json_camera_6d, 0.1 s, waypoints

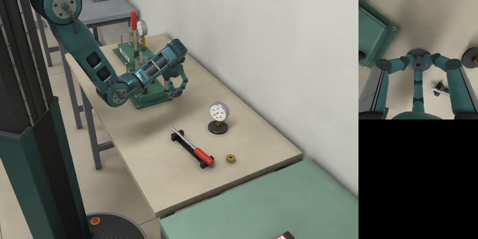R -19 -122 1461, 14 68 72, 57 54 -62, 22, tips 0 -18 153, 17 10 152, -18 10 152. Base. Camera 896, 0 -80 -60
{"arm": {"position": [-0.019, -0.122, 1.461], "rotation": [0.813, -0.493, 0.310, 0.565, 0.540, -0.624], "gripper": 0.022, "thumb": [0.000, -0.018, 0.153], "index": [0.017, 0.010, 0.152], "middle": [-0.018, 0.010, 0.152]}, "base": [0.000, 0.000, 0.000]}

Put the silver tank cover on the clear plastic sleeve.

{"arm": {"position": [-0.086, -0.229, 1.504], "rotation": [0.781, -0.590, 0.203, 0.600, 0.621, -0.504], "gripper": 0.008, "thumb": [0.000, -0.004, 0.147], "index": [0.002, 0.001, 0.144], "middle": [-0.001, 0.000, 0.143]}, "base": [0.001, 0.000, 0.000]}
